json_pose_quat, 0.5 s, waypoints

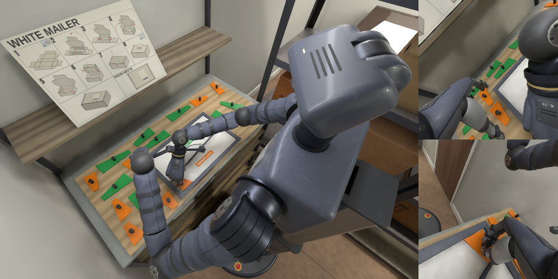R 390 134 42, -3 4 -100, -44 90 5, 6, tips 16 36 124, 23 58 125, 5 56 125, -10 43 56, -22 42 51. L 501 190 165, 0 0 -100, -94 34 0, 96, tips 15 12 123, 23 -106 124, 6 -106 125, -10 -40 66, -21 -39 60. Base. Camera 83 324 889, 34 -45 -83, -79 -62 1
{"right": {"position": [0.390, 0.134, 0.042], "rotation": [0.009, 0.227, -0.974, -0.024], "gripper": 0.006, "thumb": [0.016, 0.036, 0.124], "index": [0.023, 0.058, 0.125], "middle": [0.005, 0.056, 0.125], "ring": [-0.010, 0.043, 0.056], "little": [-0.022, 0.042, 0.051]}, "left": {"position": [0.501, 0.190, 0.165], "rotation": [0.002, -0.574, 0.819, 0.001], "gripper": 0.096, "thumb": [0.015, 0.012, 0.123], "index": [0.023, -0.106, 0.124], "middle": [0.006, -0.106, 0.125], "ring": [-0.010, -0.040, 0.066], "little": [-0.021, -0.039, 0.060]}, "base": [0.000, 0.000, 0.000]}

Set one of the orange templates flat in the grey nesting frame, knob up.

{"right": {"position": [0.390, 0.146, 0.039], "rotation": [0.008, 0.226, -0.974, -0.024], "gripper": 0.000, "thumb": [0.015, 0.044, 0.121], "index": [0.021, 0.049, 0.122], "middle": [0.006, 0.052, 0.123], "ring": [-0.011, 0.043, 0.056], "little": [-0.021, 0.041, 0.051]}, "left": {"middle": [0.005, -0.106, 0.125]}}
